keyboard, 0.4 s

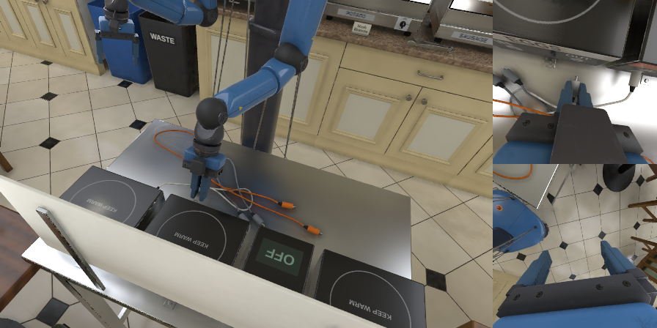R -386 497 913, -16 98 -14, -90 -20 -38, 94. L -84 636 484, -14 92 -37, -94 0 35, 14. Base. Camera 680, 5 73 69, 100 -7 0

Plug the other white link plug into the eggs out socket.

L> a5 s26 x14
